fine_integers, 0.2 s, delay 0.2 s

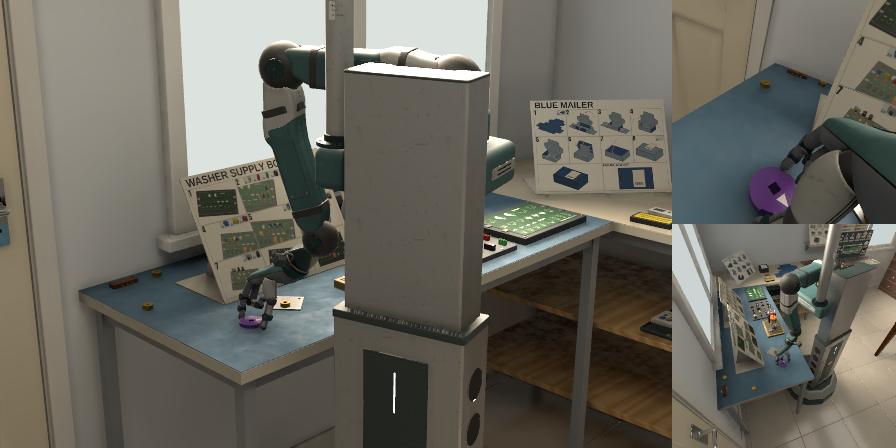R -46 399 795, -38 12 -92, 30 95 0, 39, tips 15 10 124, 15 84 125, 6 44 74. Base. Camera -1616 -754 1625, 82 49 -31, 51 -86 -1
-4560,39946,79485,-4168,-27049,-813,3862,1496,1008,12426,1459,8380,12541,643,4361,7395,0,0,0

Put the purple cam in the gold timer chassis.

-4611,39992,79456,-4050,-27115,-803,3548,1502,1415,12426,1460,7890,12541,645,4368,7333,3,0,4
